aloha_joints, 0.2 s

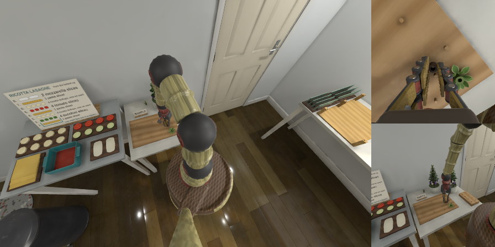R joints 31 11 54 92 1 21 47, 431 -237 41, 1 0 -100, -98 -21 -1, 15. Torso joints 243. Base. Camera 13 131 959, 27 -43 -86, -84 -54 0
[0.538, 0.199, 0.949, 1.608, 0.010, 0.371, 0.817, 0.11, 0.243, 0.000, 0.000, 0.000]

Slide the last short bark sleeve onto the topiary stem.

[0.546, 0.170, 0.930, 1.623, 0.010, 0.407, 0.808, 0.08, 0.243, 0.000, 0.000, 0.000]
